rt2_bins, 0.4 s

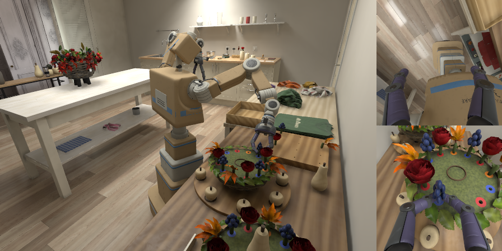R 77 -667 131, -67 -38 -64, -50 87 0, 2, tips 0 -10 144, 0 8 145. L 251 130 315, 0 0 -100, 0 -100 0, 126, tips 0 75 146, 0 -74 147. Base. Camera -580 -1238 648, 43 80 -42, 87 -48 -4

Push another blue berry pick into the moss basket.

0 128 129 124 128 128 127 255 128 128 128 128 128 128 128 129 128 128 128 128 0 128 128 128 128 128 128 128 128 128
